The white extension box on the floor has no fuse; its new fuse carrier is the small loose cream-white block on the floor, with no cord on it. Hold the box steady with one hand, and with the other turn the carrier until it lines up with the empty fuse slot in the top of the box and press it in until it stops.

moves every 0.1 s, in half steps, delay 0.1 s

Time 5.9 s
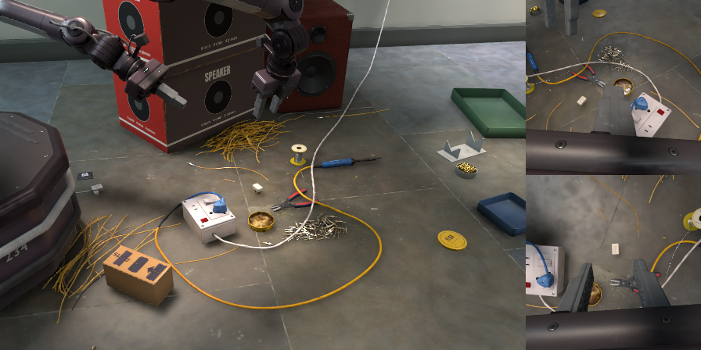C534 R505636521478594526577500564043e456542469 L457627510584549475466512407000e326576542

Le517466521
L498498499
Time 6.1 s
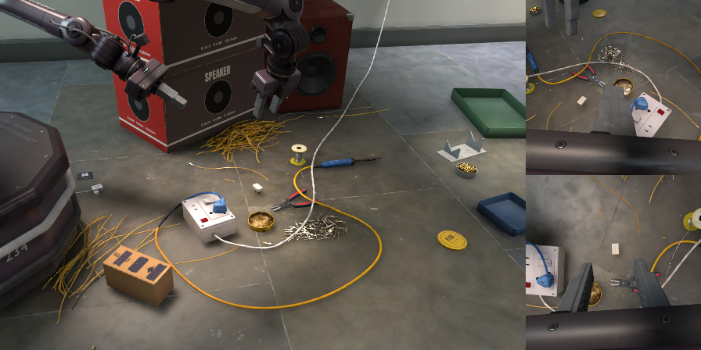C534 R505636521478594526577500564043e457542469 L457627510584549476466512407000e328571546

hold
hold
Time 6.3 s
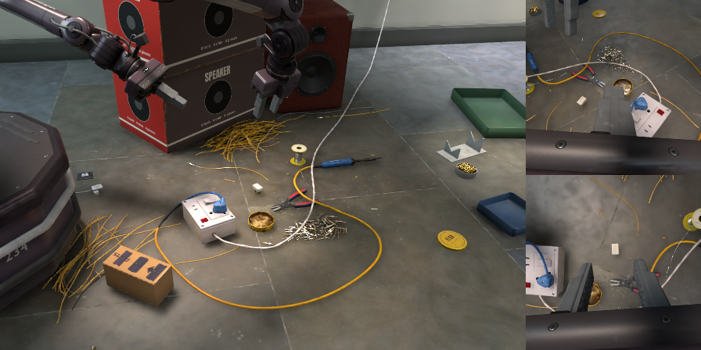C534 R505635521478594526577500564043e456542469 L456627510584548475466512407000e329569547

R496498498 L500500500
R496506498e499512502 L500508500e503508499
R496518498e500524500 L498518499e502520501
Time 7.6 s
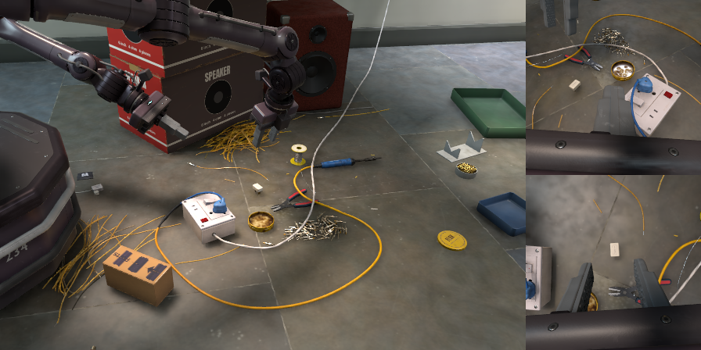C534 R505658521478594526577500564043e456564470 L456649510584549475466512407000e329590547

R498534499e499542502 L500536500e503540499
R498540499e497544503 L499540497e503542499
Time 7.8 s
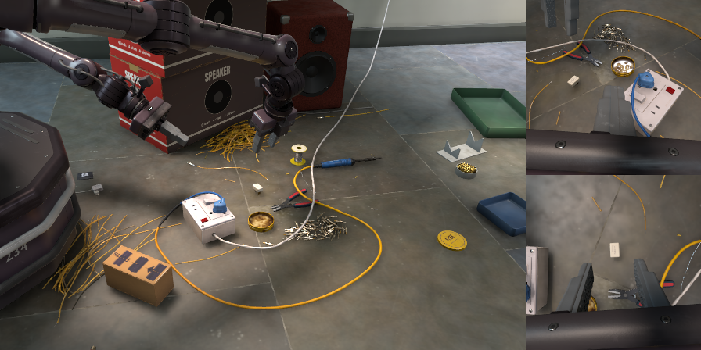C534 R505662521478594526577500564043e456568470 L456653510584549475466512407000e329594547

R496540498e497544503 L500540500e501542498
R496536498e497544501 L500538500e501540498
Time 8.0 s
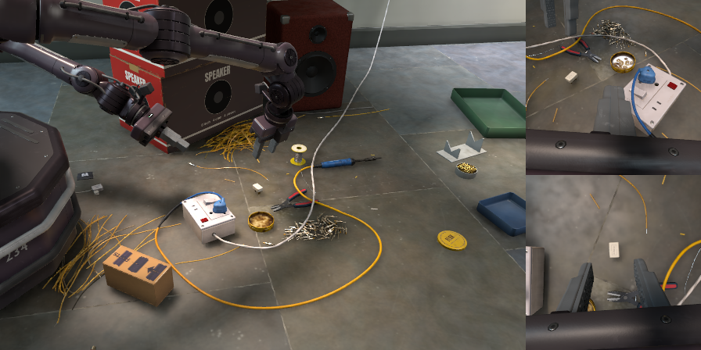C534 R505667521478594526577500564043e456573470 L456658510584549475466512407000e329599547

R498536499e499542502 L500538500e501540498
R499534497e500540500 L498536499e500540500
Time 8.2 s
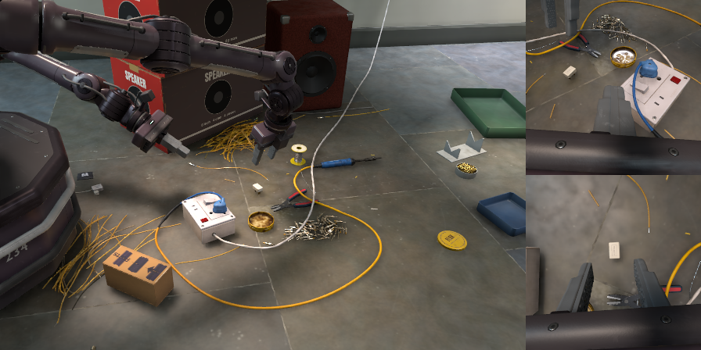C534 R505671521478594526577500564043e456577470 L457662510584549475466512407000e329603547

R496534498e500542500 L498536499e500540500
R496536498e499544502 L500538500e500540500
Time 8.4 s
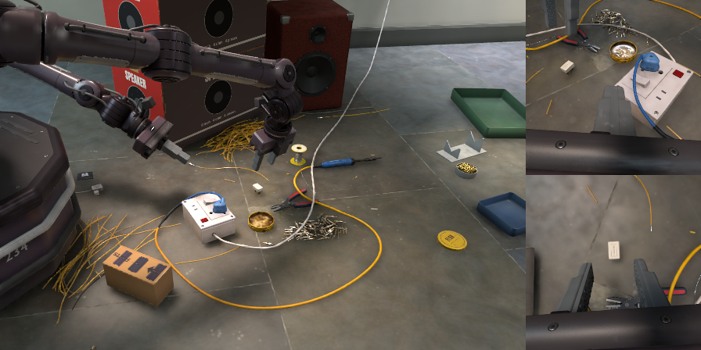C534 R505676521478594526577500564043e456582470 L456667510584549475466512407000e329608547

R496536498e500542500 L499536502e502540501
R498526499e504534495 L500526500e500536504
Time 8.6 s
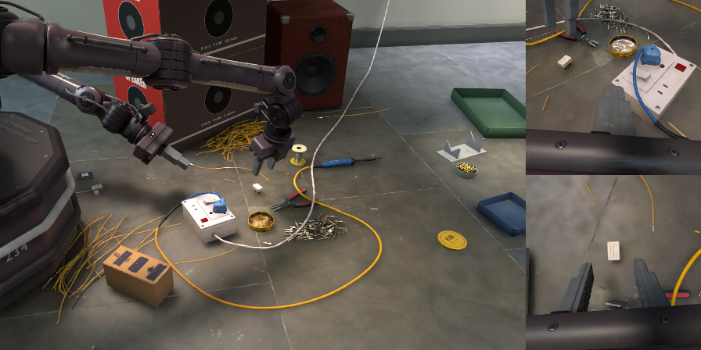C534 R505680521478594526577500564043e456586470 L456671510584549475466512407000e329612547

R498512499e503522497 L500514500e499524502
L500504500
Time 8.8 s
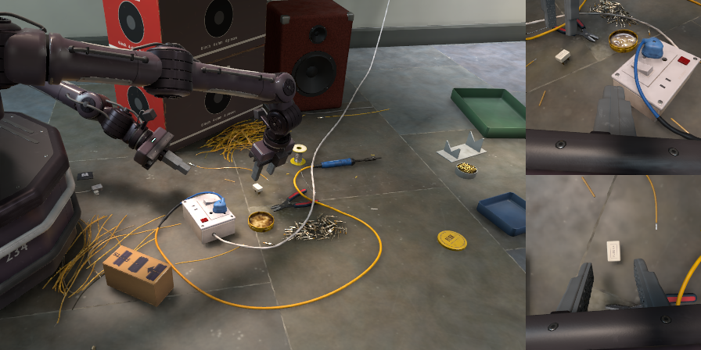C534 R505683521478594526577500564043e456590469 L456674510584549475466512407000e329616547

hold
hold
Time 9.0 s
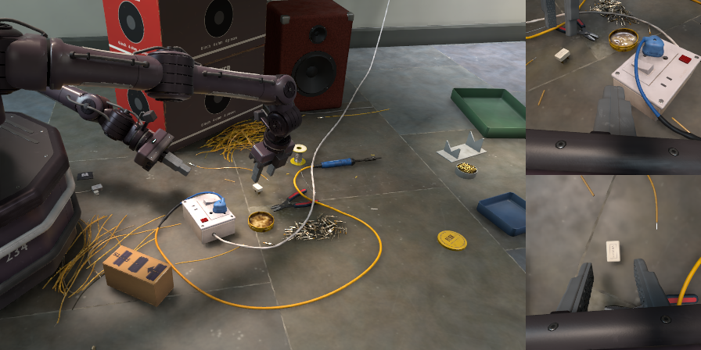C534 R505684521478594526577500564043e457591469 L456675510584548475466512407000e329617548

hold
hold
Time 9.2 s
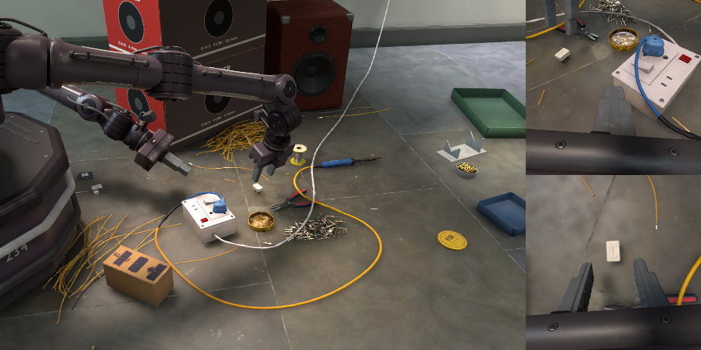C534 R505684521478594526577500564043e457591469 L456675510584549475466512407000e329617547

R494512504500502500492 L514502493501500498500
R489524510 L530508487503502497500
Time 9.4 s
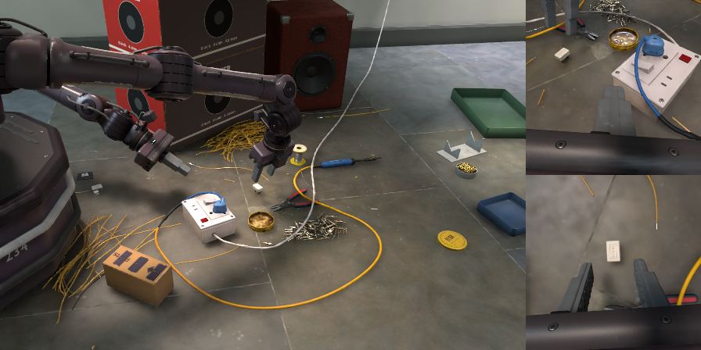C534 R505684521478594526577500564043e457591469 L457675510584548476466512407000e329617547

R485534513500504500500 L540512483504502495500
R487536514501506498500 L546514480504500495500
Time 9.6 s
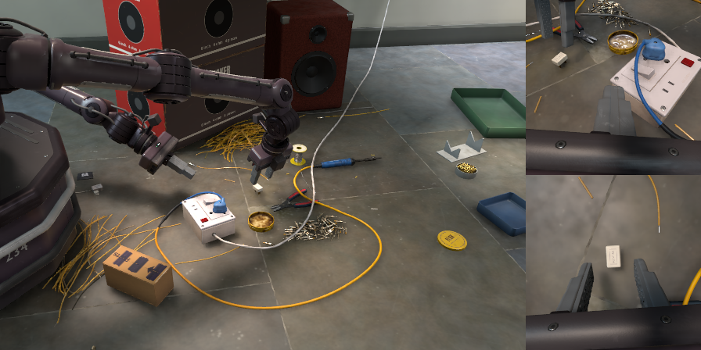C534 R503688523478594526578500563043e455593471 L461677508584548475465514407000e332617545

R489532510e489522504 L546518480504500495500
R493522506e492516503 L543520482504502495500
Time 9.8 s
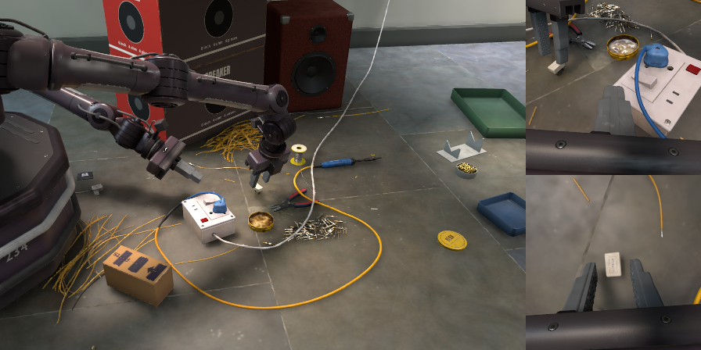C534 R502692524479594527579500561035e453595472 L466678506585547476465516408000e337618540

R497514503e496510500 L529522489
R497508503e498506499 L513522495
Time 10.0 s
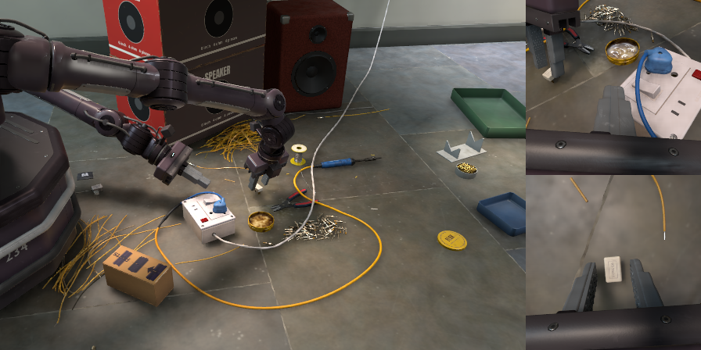C534 R502694525479594527579500561035e453597472 L471681504586546476464518408000e342619535

R496502500e499504497 L504518500
R496498498500500500466e500502500 L501510498501500498500
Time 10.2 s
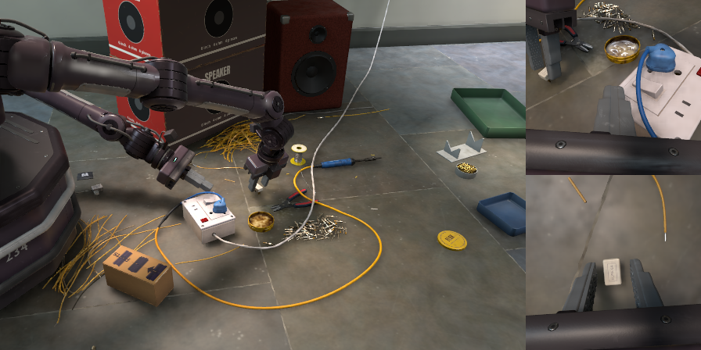C534 R501695525479594527579500561035e453597472 L472684504586546476464518408000e344619531

L497508501
L497508501
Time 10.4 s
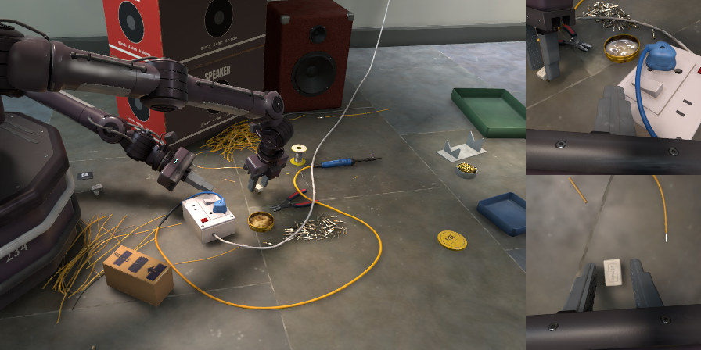C534 R501695525479594527579500561035e453597472 L472684503586545476465519408000e345619530

L497510501
hold
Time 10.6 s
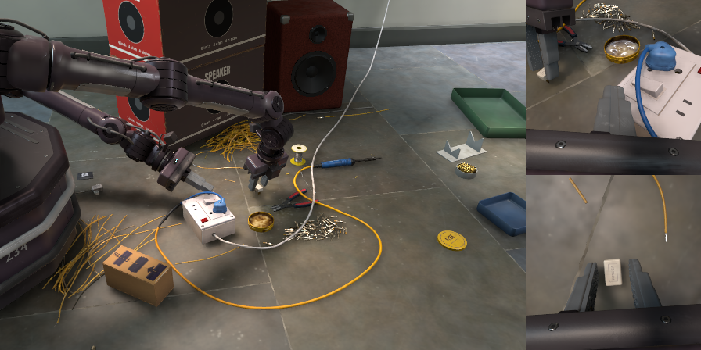C534 R501695525479594527579500561025e453597472 L472684503586544476465519408000e345620530

hold
hold
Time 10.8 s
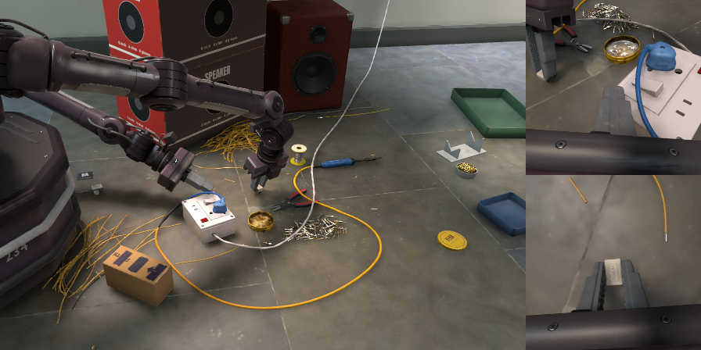C534 R501695525479594527579500561017e453597472 L472684503586544476465519408000e345620530

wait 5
R497498497
hold
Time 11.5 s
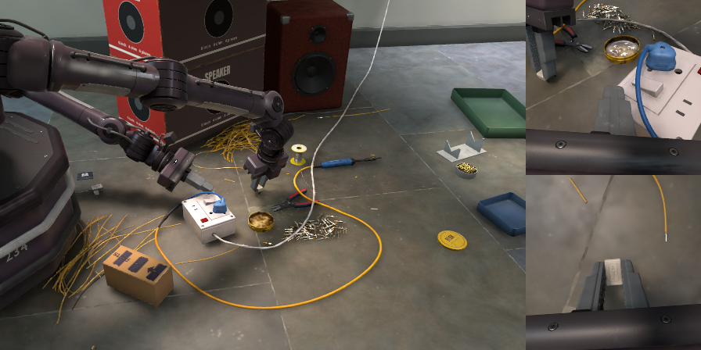C534 R501695525479594527579500561017e453597472 L472684503586544476465519408000e345620530

hold
R498498499
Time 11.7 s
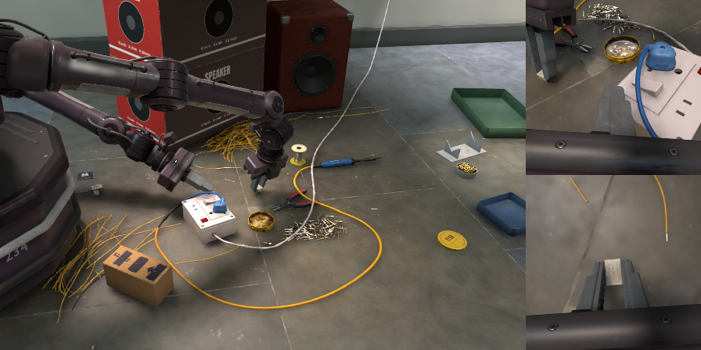C534 R501695525479594527579500561017e453597471 L472684503586544476465518408000e345620530

R497496497
R491482492
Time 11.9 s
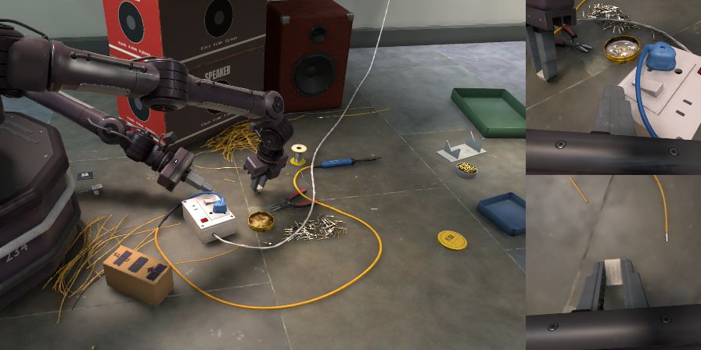C534 R501695525479594527579500561017e453597472 L472684503586544476465518408000e344620530

R484460487501502498500
R477436482
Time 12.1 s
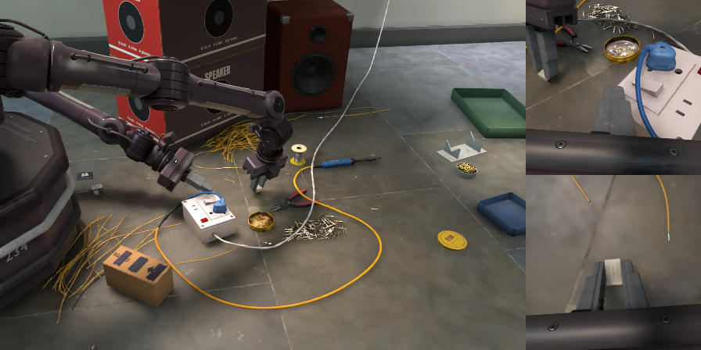C534 R500694524479594527579500561017e455595469 L472684503586544475465518408000e344620530

R475418478503502499500e542470394
R468414473503502497500
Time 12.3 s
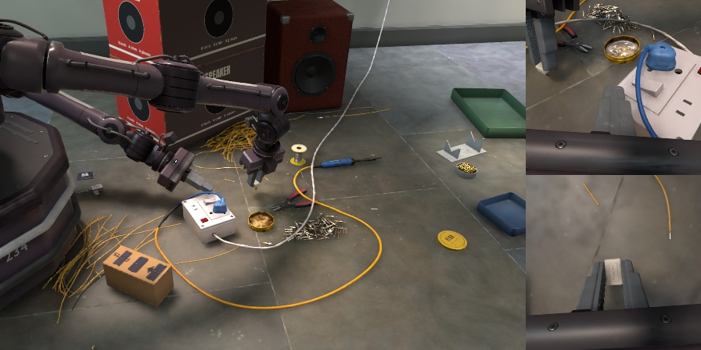C534 R498688522481594528580499560017e461591457 L472684503586544476465519408000e344620530

R459418463503502497500
R449426452503502497500
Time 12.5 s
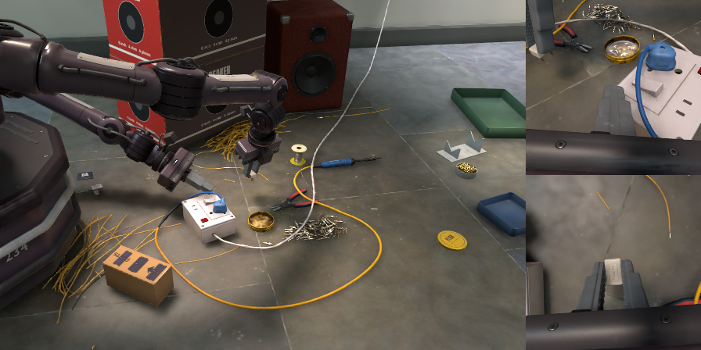C534 R495678519482594529580497559017e465588444 L472684503586544475465518408000e345620530

R440438443503504497500
R434452436503506497500
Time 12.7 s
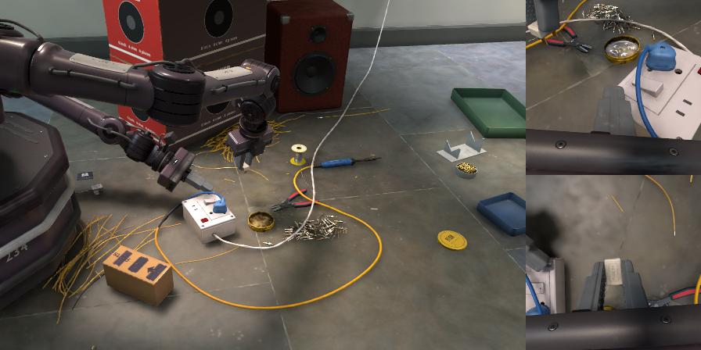C534 R490670514485594530581494558017e466584431 L472684503586544475465518408000e345620530

R429466432504504495500
R427478431504504495500
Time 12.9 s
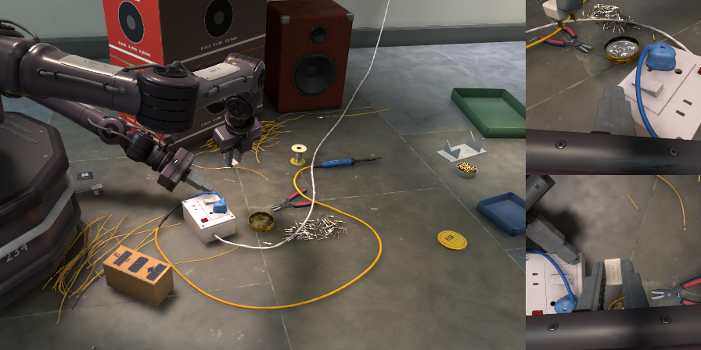C534 R483664507487594532582492556017e464581419 L472684503586544476465519408000e345620530

R427484431504506495500
R428504434504506495500
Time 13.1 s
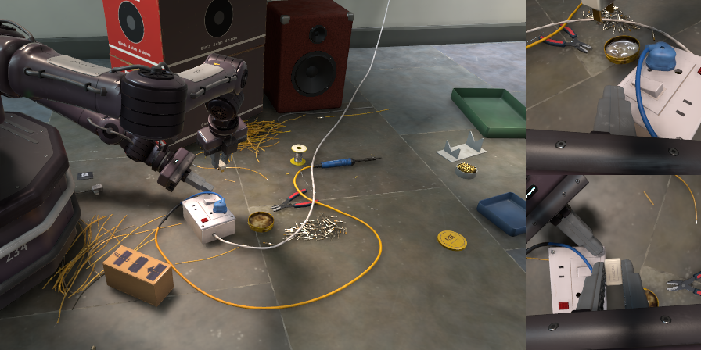C534 R476661500491594534583489555017e461577408 L472684503586544476465519408000e345620530

R433530438504504495500
R449550461503504497500
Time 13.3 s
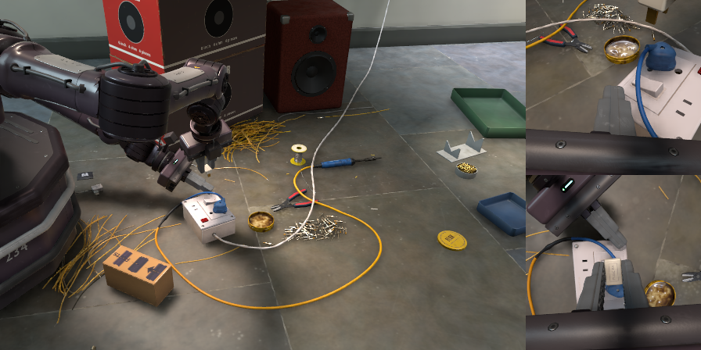C534 R468661492494593535584486552017e457573399 L472684503586544476465519408000e345620530

R472556488503502497500
R488552502503502499500
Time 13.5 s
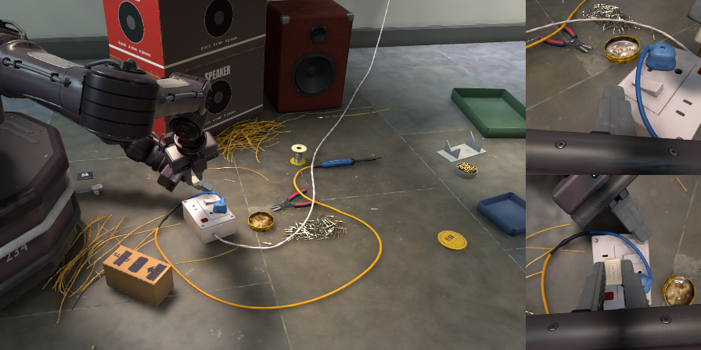C534 R462667487496593537585484551017e454571395 L472684503586544476465519408000e345620530

R496538505
R498522504501500498500
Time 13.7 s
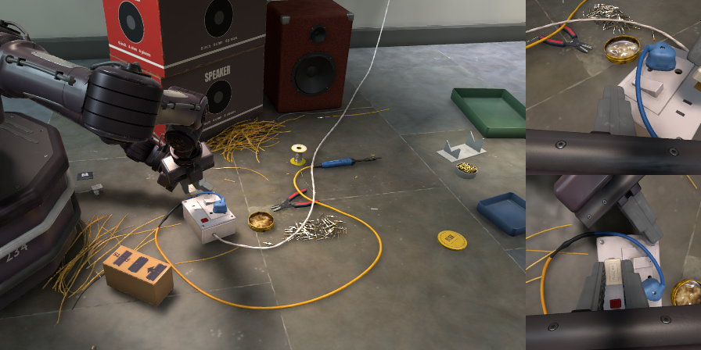C534 R461673488496593538585483550017e455572397 L472684503586544476465519408000e345620530

R499508502
hold
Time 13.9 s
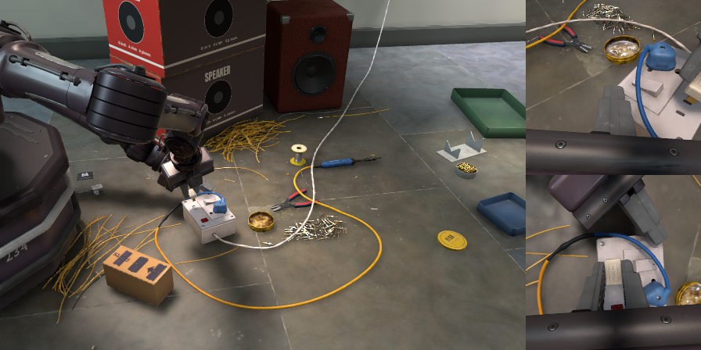C534 R461676488497592538585483550017e456573398 L472684503586544476465519408000e345620530

hold
hold
hold
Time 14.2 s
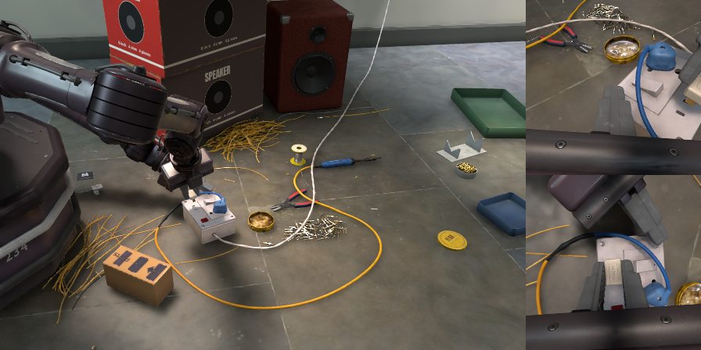C534 R460676488497592538585482550017e456573398 L472684503587544476465519408000e345620530

hold
R502498501
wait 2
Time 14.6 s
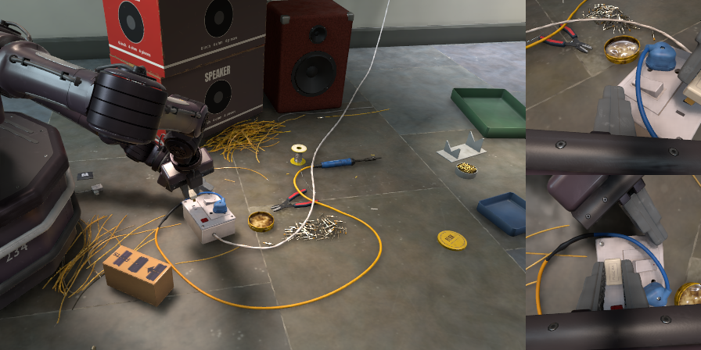C534 R461676488497592538585482550017e456573398 L472684503587544476465519408000e345620530

R499502502
R501512503
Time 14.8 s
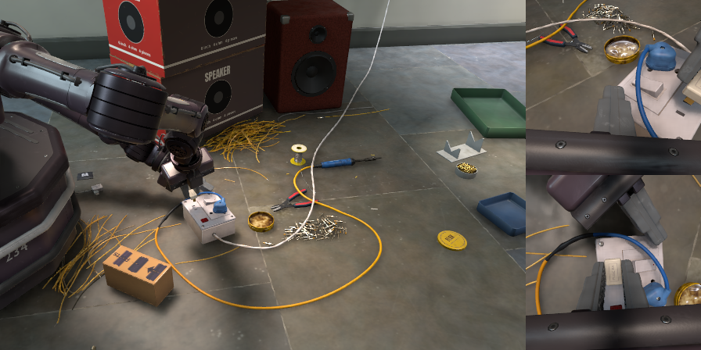C534 R461676488497592538585482550017e456573398 L472684503587544476465519408000e345620530

R504522502
R504524502
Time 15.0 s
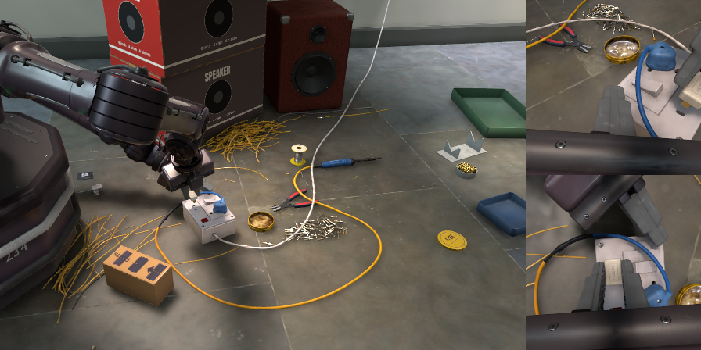C534 R461678489497592538585482550017e456574399 L472684503586544476465519408000e345620530

R501520503
R501514503
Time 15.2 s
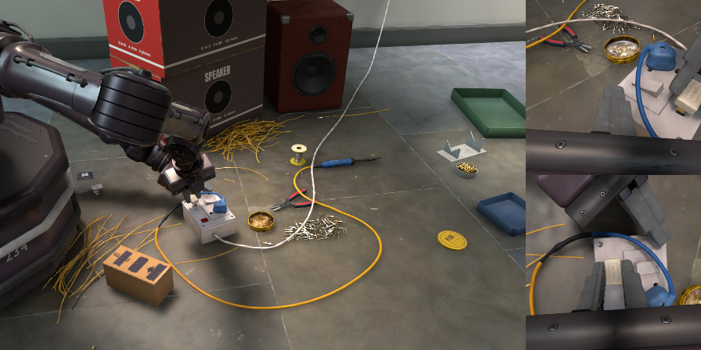C534 R461680489497592538585482550017e457575400 L472684503586544476465519408000e345620530

R501510498
R502506496
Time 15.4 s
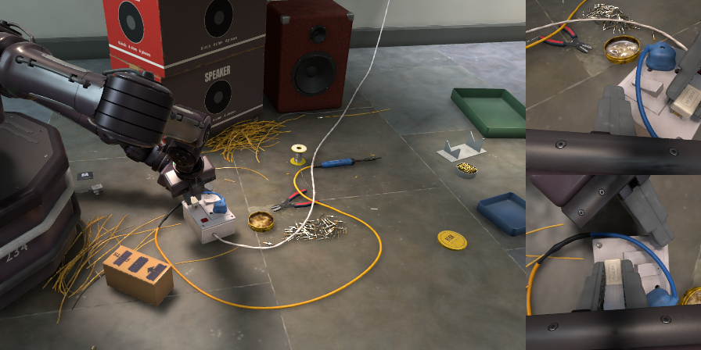C534 R461682489497592538585482550017e458576401 L472684503586544476465519408000e345620530

R502506494
R503506493
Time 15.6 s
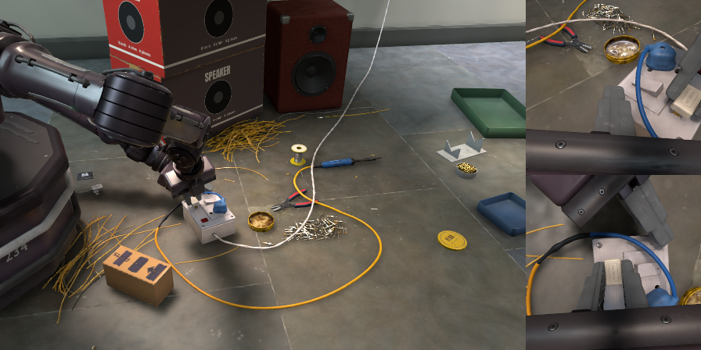C534 R461682489497592539585482550017e457576401 L472684503586544476465519408000e345620529

R504506491
R500506489
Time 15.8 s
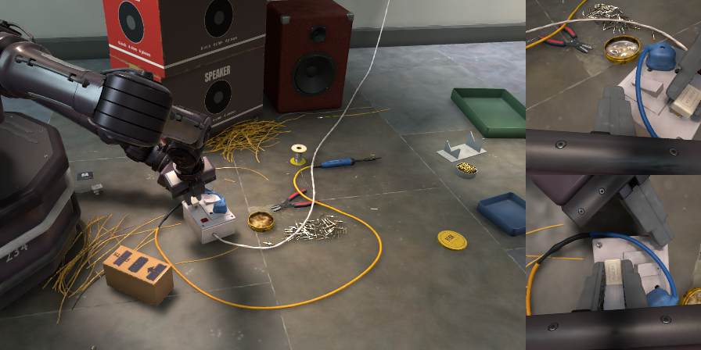C534 R462682489496592539585482550017e457576400 L472684503587544476465519408000e345620529

R495506491
R492506492
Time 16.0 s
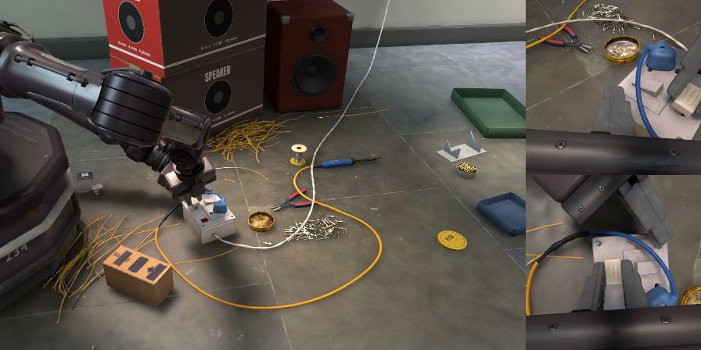C534 R462682489497592540585481550017e457575400 L472684503587544476465519408000e345620529

R490508493497500503500
R491508496493500510500
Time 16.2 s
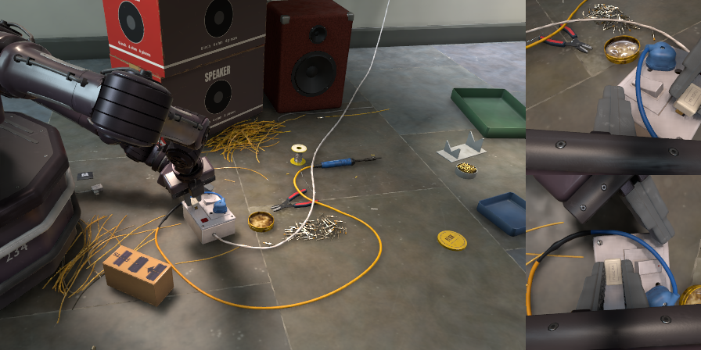C534 R461682489498592539585481550017e457575400 L472684503587544476465519408000e345620529

R493510497488500519500
R498514499486500522500 L497510501
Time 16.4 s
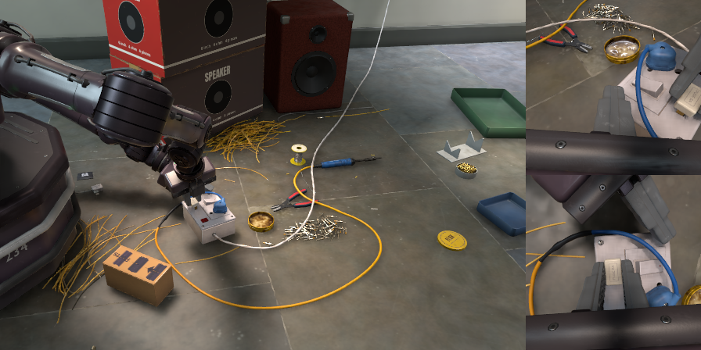C534 R461682489494593537585486550017e457576400 L472684503586544476465519408000e345620529

R500516500487500520500
R498516499493500512500
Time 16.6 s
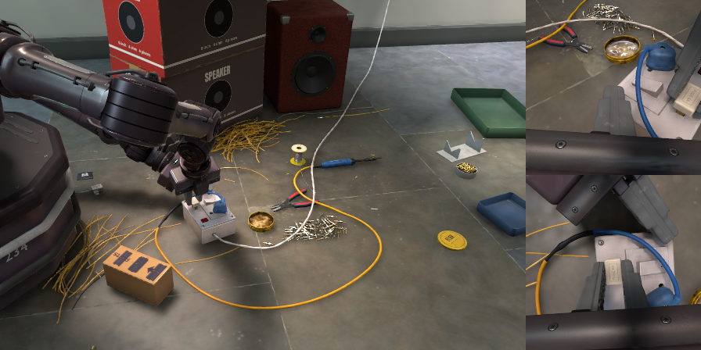C534 R462682489486594532586495550017e459577403 L472684503586544476465519408000e345620529

hold
hold
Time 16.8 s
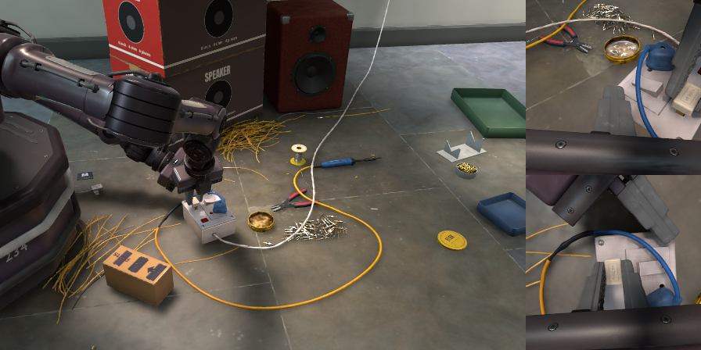C534 R462682489483594530586499551017e460579405 L472684503586544476465519408000e345620529

R497506497503500493500
R497496497509500484500
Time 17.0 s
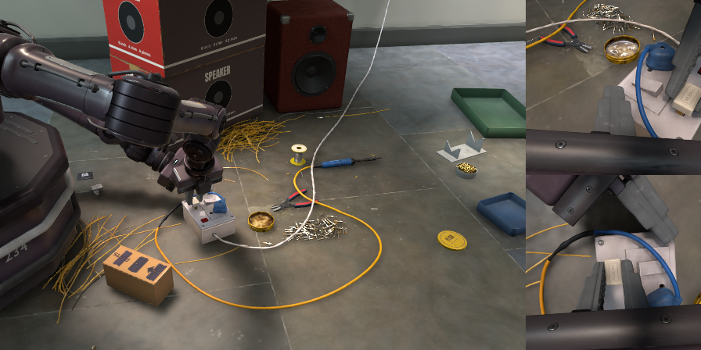C534 R462682489484594531586498551017e459579405 L472684503586544476465519408000e345620529

R499496497510500482500
R500496500509500484500
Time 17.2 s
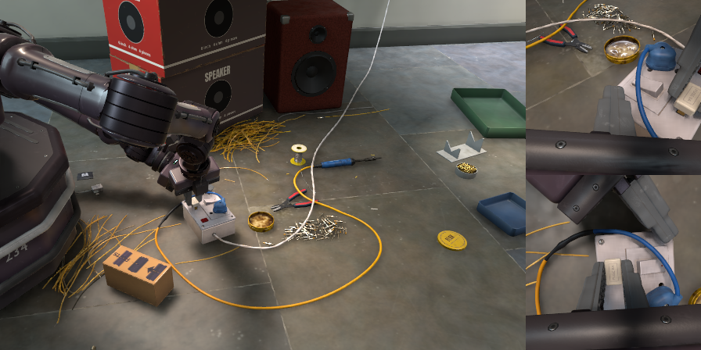C534 R462682488490593534586490550017e458577403 L472684503586544476465518408000e345620529

R500500500
R498504499
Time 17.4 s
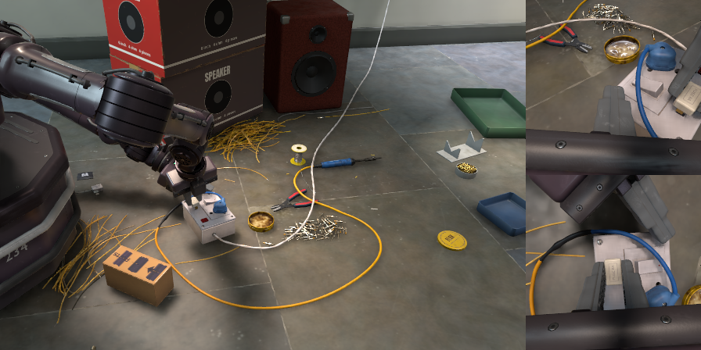C534 R462682488495593537585485550017e458576401 L472684503586544476465518408000e345620530

hold
R499502497
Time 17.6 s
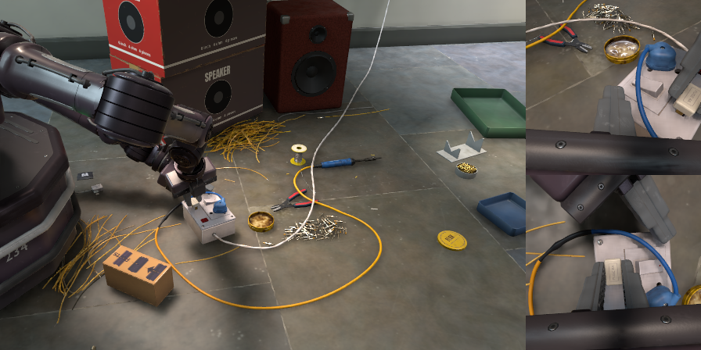C534 R462682488495593537585484550017e458576401 L472684503586544476465518408000e345620530

hold
R495502496
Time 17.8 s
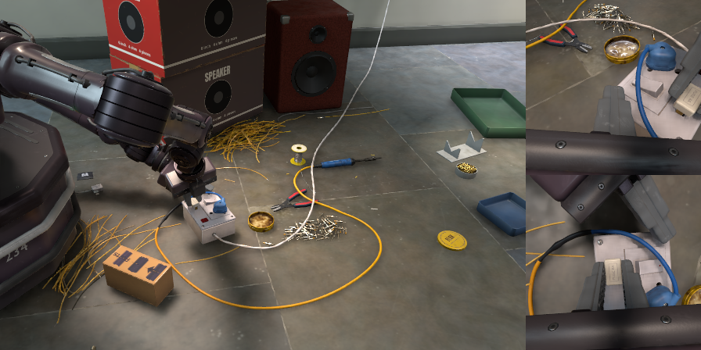C534 R462682488495593538585484550017e457576401 L472684503586544476465518408000e345620530

hold
R496502498
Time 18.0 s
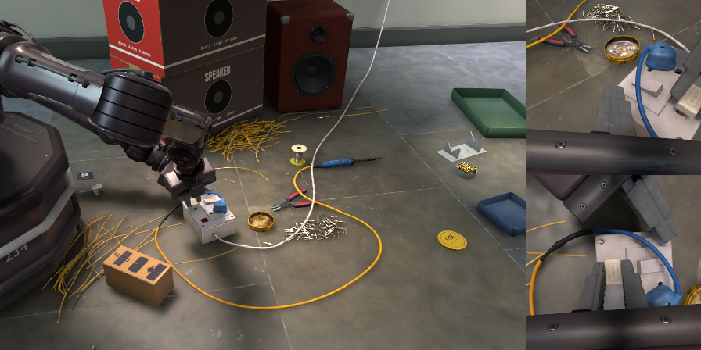C534 R461682488496593537585484550017e457576400 L472684503586544476465518408000e345620530

R496504498495500507500
R498506499491500516500
